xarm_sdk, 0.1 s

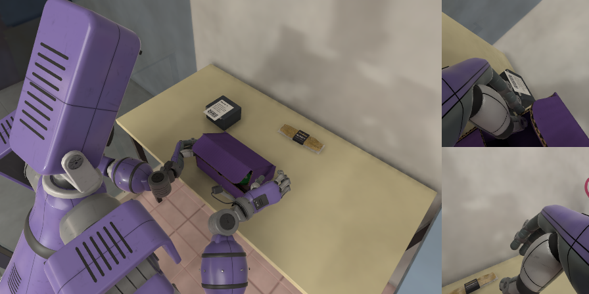R 518 -173 186, 79 40 -46, 60 -66 46, 43, tips 15 18 124, 21 76 125, 4 76 125, -12 77 121. L 486 118 115, 94 -32 -10, -32 -95 3, 1, tips 16 -37 124, 21 -53 125, 4 -52 125, -13 -50 121. Base. Camera 102 -414 893, 42 47 -77, 73 -68 -2
right.set_servo_cartesian([517.8, -172.8, 185.8, 135.1, -49.5, 79.6])
right.set_gripper_position(382)
right.move_thumb(14.6, 17.9, 124.2)
right.move_index(21.0, 76.0, 125.0)
right.move_middle(3.6, 76.1, 125.0)
right.move_ring(-12.2, 76.7, 121.4)
left.set_servo_cartesian([486.4, 118.1, 114.6, 164.0, -84.3, -2.5])
left.set_gripper_position(5)
left.move_thumb(16.3, -36.7, 124.2)
left.move_index(21.0, -52.6, 124.6)
left.move_middle(3.9, -52.0, 125.0)
left.move_ring(-12.8, -50.2, 121.0)
base.move(0.0, 0.0, 0.0)

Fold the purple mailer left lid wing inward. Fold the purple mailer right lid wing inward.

right.set_servo_cartesian([530.5, -157.6, 213.5, 135.0, -40.3, 82.1])
right.set_gripper_position(384)
right.move_thumb(14.7, 17.6, 124.2)
left.set_servo_cartesian([486.5, 117.8, 113.9, 162.6, -84.3, -1.3])
left.move_thumb(16.5, -45.7, 121.2)
left.move_index(20.8, -51.0, 124.6)
left.move_middle(4.3, -47.0, 122.8)
left.move_ring(-12.8, -50.1, 120.9)
base.move(0.0, 0.1, 0.0)
